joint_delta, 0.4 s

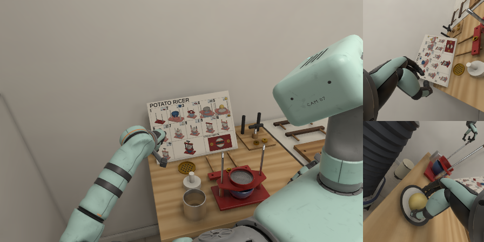R joints -3 108 -46 124 -9 23 46, 252 -352 21, 6 11 -99, 43 90 13, 49, tips 13 8 104, 17 79 107, 3 61 105. L joints 56 58 -30 119 82 -69 23, 520 122 271, 42 -11 -90, -50 80 -33, 8, tips 15 -25 90, 15 -54 92, 5 -37 62. Torso joints 260. Base. Camera -83 376 745, 75 -44 -50, -54 -84 -7

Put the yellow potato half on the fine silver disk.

R494517507509537508470483t499511499i500498500m500492498 L500501501501500500500499t500500500i500500500m500500500 B500500500
